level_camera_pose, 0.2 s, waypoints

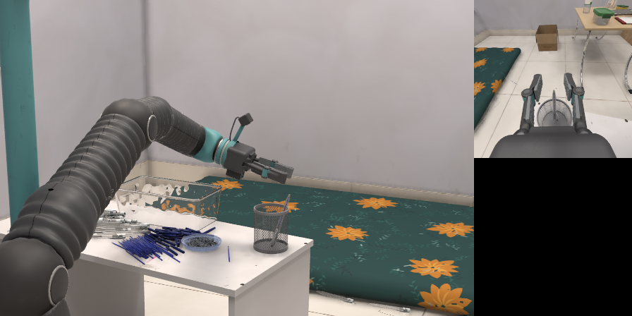R 108 423 1668, 91 28 -30, -32 0 -95, 40. Camera 604, 0 23 97, 100 -1 0
R527606667591528470468500405040

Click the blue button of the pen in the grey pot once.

R525599668591527470468500405040
